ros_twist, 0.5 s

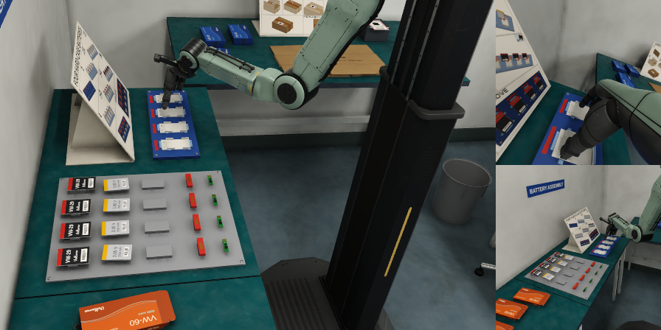R 490 -483 55, 30 -4 -95, -12 -99 1, 61, tips 19 1 151, 19 111 150, 8 52 89, -13 48 80. Base. Camera 628 1054 911, -23 -77 -59, -97 21 9

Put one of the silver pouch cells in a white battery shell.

twist: {linear: {x: 0.023, y: 0.233, z: -0.008}, angular: {x: 0.00, y: 0.00, z: 0.00}}
gripper: {position: 0.042}
thumb: {thumb_x: 0.000, thumb_y: 0.024, thumb_z: -0.005}
index: {index_x: 0.003, index_y: -0.029, index_z: -0.028}
middle: {middle_x: 0.000, middle_y: 0.000, middle_z: 0.000}
ring: {ring_x: 0.000, ring_y: 0.000, ring_z: 0.000}
cmd_vel: {linear: {x: 0.000, y: 0.000}, angular: {z: 0.000}}
